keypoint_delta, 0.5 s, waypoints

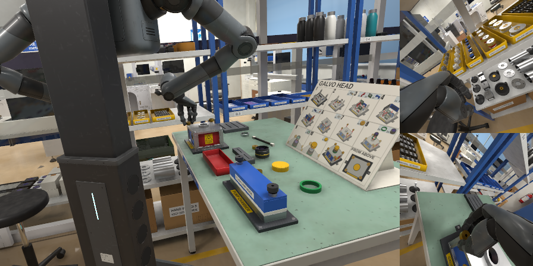R -83 270 1164, 0 100 -1, 65 0 76, 22, tips 17 28 124, 25 65 125, 6 66 125, -13 42 58. L -562 289 1210, 1 100 0, 46 -1 -89, 12, tips 16 -32 123, 25 -61 124, 6 -61 125, -13 -40 67. Base. Camera 377, -2 28 96, 100 8 0

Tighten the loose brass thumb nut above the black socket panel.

R499500500524501484475501516t500498500i500504500m500502500r500499505 L500500500t500500500i500500500m500500500r500500500
